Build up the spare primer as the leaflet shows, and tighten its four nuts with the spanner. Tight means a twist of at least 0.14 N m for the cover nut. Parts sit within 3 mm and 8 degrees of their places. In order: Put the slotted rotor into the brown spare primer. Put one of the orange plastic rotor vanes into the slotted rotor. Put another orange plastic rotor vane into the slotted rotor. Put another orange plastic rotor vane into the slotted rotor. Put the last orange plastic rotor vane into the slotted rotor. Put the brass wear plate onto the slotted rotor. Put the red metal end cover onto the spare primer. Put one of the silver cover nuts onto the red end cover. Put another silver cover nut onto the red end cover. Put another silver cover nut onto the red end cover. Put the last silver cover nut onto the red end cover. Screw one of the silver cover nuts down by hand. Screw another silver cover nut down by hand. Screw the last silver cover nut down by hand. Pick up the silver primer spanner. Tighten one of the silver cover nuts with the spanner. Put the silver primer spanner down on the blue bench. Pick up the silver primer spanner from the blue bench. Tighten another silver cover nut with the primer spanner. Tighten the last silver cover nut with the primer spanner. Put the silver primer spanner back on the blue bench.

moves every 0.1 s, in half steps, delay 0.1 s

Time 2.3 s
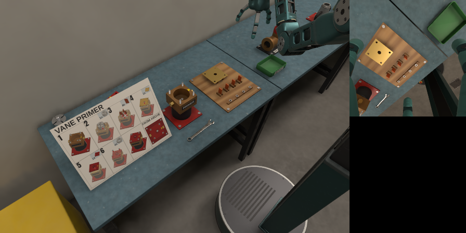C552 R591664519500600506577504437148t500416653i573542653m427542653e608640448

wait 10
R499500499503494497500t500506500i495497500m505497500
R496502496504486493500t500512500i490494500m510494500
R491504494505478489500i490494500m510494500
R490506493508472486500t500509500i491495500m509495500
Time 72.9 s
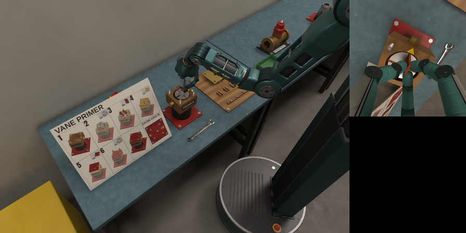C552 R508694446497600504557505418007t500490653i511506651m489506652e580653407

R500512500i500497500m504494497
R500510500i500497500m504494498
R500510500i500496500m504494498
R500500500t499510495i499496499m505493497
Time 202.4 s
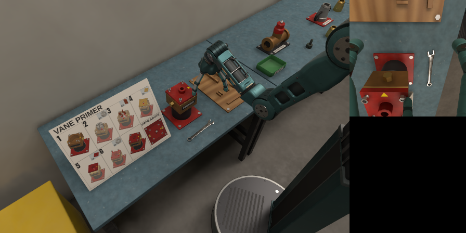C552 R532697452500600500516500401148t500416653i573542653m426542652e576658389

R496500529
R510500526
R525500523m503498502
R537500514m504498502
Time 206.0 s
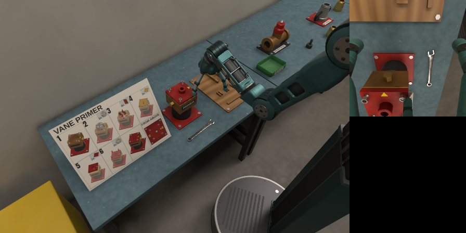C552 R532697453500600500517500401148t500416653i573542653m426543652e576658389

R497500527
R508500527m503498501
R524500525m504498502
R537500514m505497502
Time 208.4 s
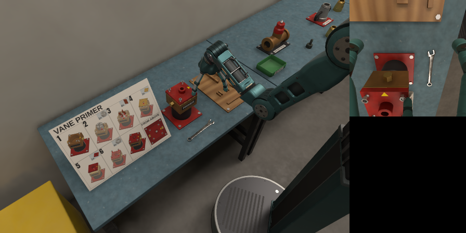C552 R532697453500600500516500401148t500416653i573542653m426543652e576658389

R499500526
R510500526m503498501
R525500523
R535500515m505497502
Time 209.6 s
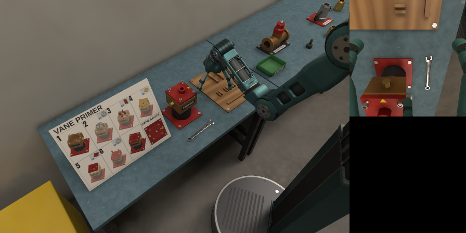C552 R539697454500600500516500401148t500416653i573542653m427542653e580660388

R470500483
R466502489
R469500503
R476500515
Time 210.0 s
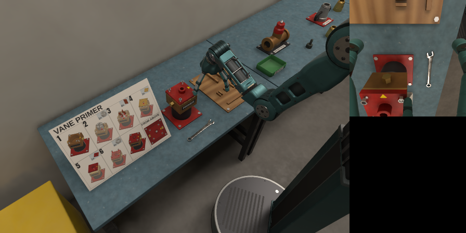C552 R533697452500600500516500401148t500416653i573542653m427542653e577659388

R485500523
R497500527
R510500526m503498501
R525500523
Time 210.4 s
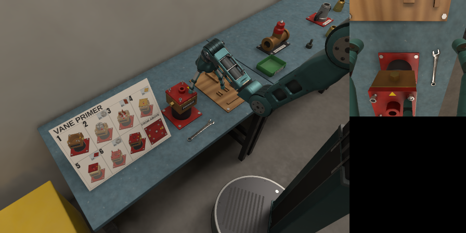C552 R531697458500600500516500401148t500416653i573542653m424544652e575657392

R537500514m504498501
R540500487m504497502
R527500464m501499501
R501500461m499500500
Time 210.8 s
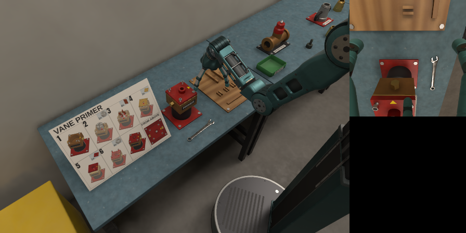C552 R538697457500600500516500401148t500416653i573542653m428541653e579659389

R475500473
R464500490
R467502502
R473500514
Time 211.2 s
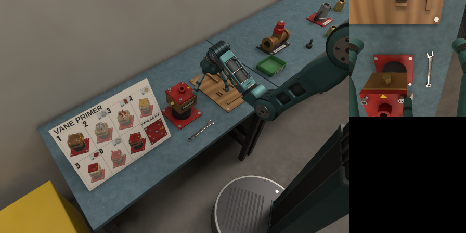C552 R533697452500600500516500401148t500416653i573542653m427542653e577659388

R485500523
R498500529
R510500526
R525500523m504498502
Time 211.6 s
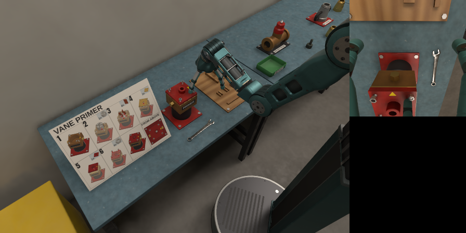C552 R531697457500600500516500401148t500416653i573542653m424544651e575657392

R537500514
R540500487m504497502
R529498462
R500500460m500500499
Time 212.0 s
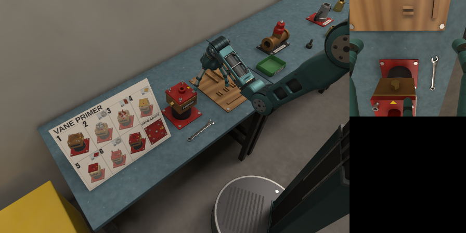C552 R538697457500600500516500401148t500416653i573542653m428542653e579659389

R475500473m499501499
R464500490
R467502504
R476500515
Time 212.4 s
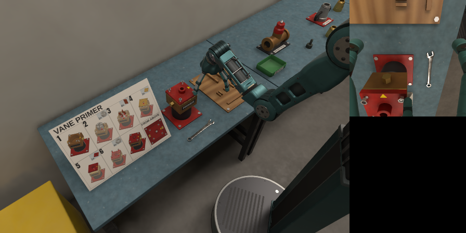C552 R533697452500600500516500401148t500416653i573542653m427542652e577659388

R487500522
R497498527
R510500526m503498502
R525500523
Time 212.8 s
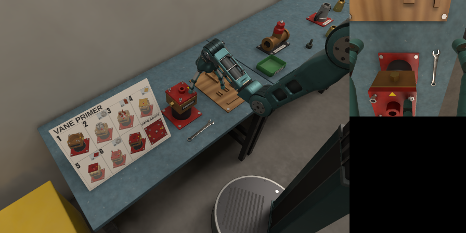C552 R531697457500600500516500401148t500416653i573542653m424544651e575657392

R535500515m505497503
R538502488
R529500462m502499501
R499500458
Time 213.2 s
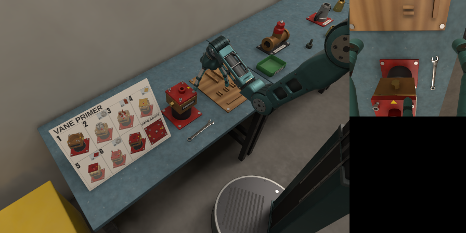C552 R537697457500600500516500401148t500416653i573542653m428542653e579659389

R472500470m499501499
R464500490
R470500505
R478500516
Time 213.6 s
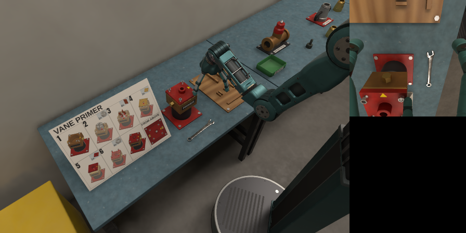C552 R533697452500600500516500401148t500416653i573542653m427542652e577659388

R486500520
R491500522
R496500525
R508500527m502499501
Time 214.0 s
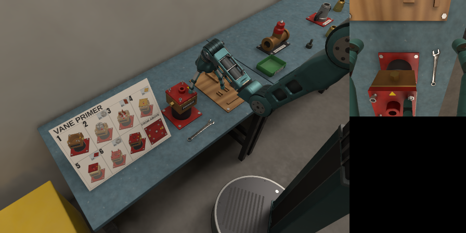C552 R530697456500600500516500401148t500416653i573542653m425543652e574657392

R522500526m502499501
R536500510
R543500490
R534500470
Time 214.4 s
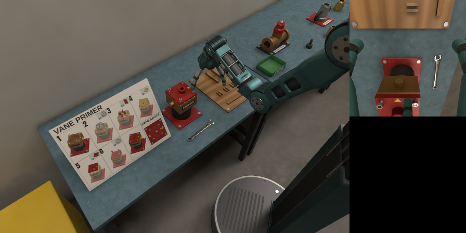C552 R535697460500600500516500401148t500416653i573542653m427542653e578658391

R514498463
R488500466
R468502476m499500500
R464502490
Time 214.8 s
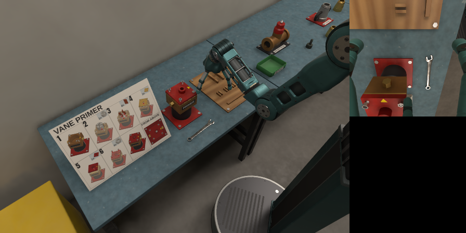C552 R536697453500600500516500401148t500416653i573542653m427542653e579660387

R471500502
R478498515
R484500521
R489500523
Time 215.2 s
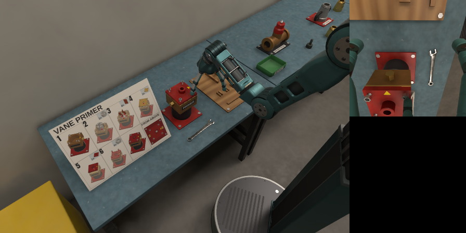C552 R531697454500600500516500401148t500416653i573542653m425543652e575658390

R494500525m503498501
R508500529m502499500
R524500525
R538500510
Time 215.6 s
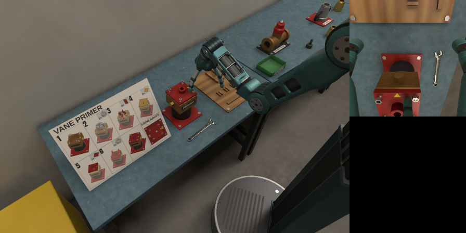C552 R531697459500600500516500401148t500416653i573542653m427542652e575656393

R541500491
R533500473
R518500463
R506500475
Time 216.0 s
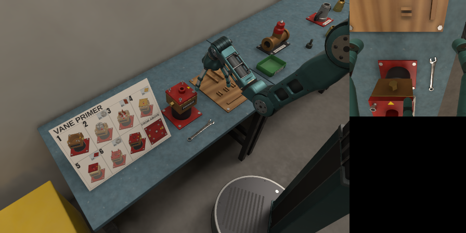C552 R538697457500600500516500401148t500416653i573542653m428542652e580660388

R501500491
hold
hold
R484500491
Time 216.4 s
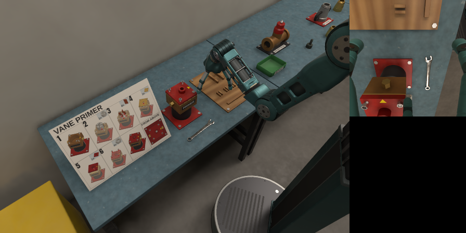C552 R539697454500600500516500401148t500416653i573542653m427542652e580660387

R468500484
R464500490
R468500501
R475500513m499501500
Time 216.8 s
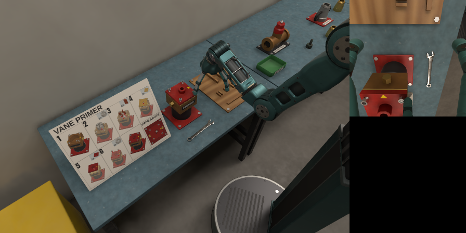C552 R533697452500600500516499401148t500416653i573542653m428541653e577659388

R484500525
R496500529
R508500529
R525500523m503498502
